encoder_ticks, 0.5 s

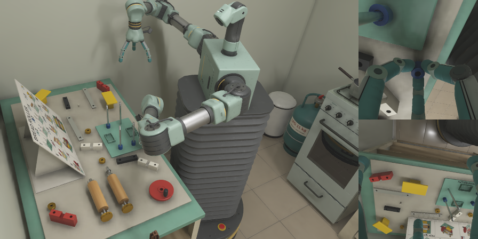R joints 107 60 -83 118 -120 132 103, 399 -299 1099, 0 0 -100, 0 100 0, 142, tips 0 -82 147, 71 41 147, -71 41 147. L joints 85 31 -107 129 -133 93 -42, 350 110 854, 0 0 -100, -41 -91 0, 13, tips 0 13 146, 12 -7 146, -14 -8 146. Torso joints 370. Base. Camera 480 1108 1847, -19 -75 -63, -98 17 9
3265,2728,1100,3389,678,3549,3216,142,0,-82,147,71,41,147,-71,41,147,3020,2402,831,3516,532,3105,1571,13,0,13,146,12,-7,146,-14,-8,146,370,0,0,2048

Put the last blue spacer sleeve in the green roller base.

3265,2728,1100,3389,678,3549,3216,142,0,-82,147,71,41,147,-71,41,147,3119,2412,901,3552,650,3159,1547,0,0,3,141,-2,0,138,1,0,137,370,0,0,2048
